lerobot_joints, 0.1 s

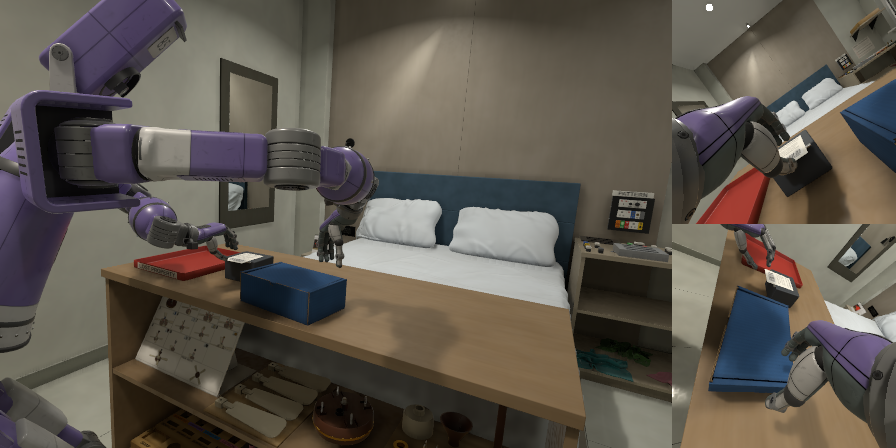R joints 119 47 -103 70 124 -62 -61, 582 -228 950, -3 -8 -100, 27 96 -8, 67, tips 15 6 125, 21 88 125, 4 88 126, -12 89 122. L joints 89 39 -105 130 -21 -105 104, 486 112 915, 63 13 -77, -75 -15 -64, 29, tips 15 -24 124, 21 -69 125, 4 -69 126, -13 -69 122. Torso joints 427. Base. Camera -109 -898 1192, 72 68 -15, 69 -72 6
{"right_j1.pos": 119.4, "right_j2.pos": 46.8, "right_j3.pos": -102.9, "right_j4.pos": 70.3, "right_j5.pos": 123.9, "right_j6.pos": -62.5, "right_j7.pos": -60.6, "right_grip.pos": 70, "right_thumb_x.pos": 15.4, "right_thumb_y.pos": 5.8, "right_thumb_z.pos": 124.7, "right_index_x.pos": 21.1, "right_index_y.pos": 88.4, "right_index_z.pos": 125.3, "right_middle_x.pos": 3.8, "right_middle_y.pos": 87.9, "right_middle_z.pos": 125.8, "right_ring_x.pos": -12.4, "right_ring_y.pos": 88.8, "right_ring_z.pos": 121.5, "left_j1.pos": 88.9, "left_j2.pos": 38.9, "left_j3.pos": -105.2, "left_j4.pos": 129.6, "left_j5.pos": -21.0, "left_j6.pos": -105.4, "left_j7.pos": 103.9, "left_grip.pos": 31, "left_thumb_x.pos": 15.0, "left_thumb_y.pos": -24.5, "left_thumb_z.pos": 124.4, "left_index_x.pos": 20.8, "left_index_y.pos": -68.7, "left_index_z.pos": 125.1, "left_middle_x.pos": 4.4, "left_middle_y.pos": -69.1, "left_middle_z.pos": 125.6, "left_ring_x.pos": -12.8, "left_ring_y.pos": -69.1, "left_ring_z.pos": 121.8, "t1.pos": 427.0, "forward.pos": 0.0, "left.pos": 0.0, "turn_left.pos": 0.0}

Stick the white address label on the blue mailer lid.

{"right_j1.pos": 119.2, "right_j2.pos": 45.8, "right_j3.pos": -102.6, "right_j4.pos": 68.0, "right_j5.pos": 124.3, "right_j6.pos": -64.3, "right_j7.pos": -63.4, "right_grip.pos": 70, "right_thumb_x.pos": 15.4, "right_thumb_y.pos": 5.7, "right_thumb_z.pos": 124.7, "right_index_x.pos": 21.1, "right_index_y.pos": 89.0, "right_index_z.pos": 125.4, "right_middle_x.pos": 3.8, "right_middle_y.pos": 87.8, "right_middle_z.pos": 125.8, "right_ring_x.pos": -12.4, "right_ring_y.pos": 88.2, "right_ring_z.pos": 121.5, "left_j1.pos": 79.4, "left_j2.pos": 37.9, "left_j3.pos": -108.3, "left_j4.pos": 121.7, "left_j5.pos": -44.0, "left_j6.pos": -108.3, "left_j7.pos": 105.6, "left_grip.pos": 31, "left_thumb_x.pos": 15.0, "left_thumb_y.pos": -24.4, "left_thumb_z.pos": 124.4, "left_index_x.pos": 20.7, "left_index_y.pos": -68.9, "left_index_z.pos": 125.1, "left_middle_x.pos": 4.4, "left_middle_y.pos": -69.3, "left_middle_z.pos": 125.7, "left_ring_x.pos": -12.7, "left_ring_y.pos": -69.1, "left_ring_z.pos": 121.8, "t1.pos": 427.6, "forward.pos": -0.1, "left.pos": -0.2, "turn_left.pos": 0.0}
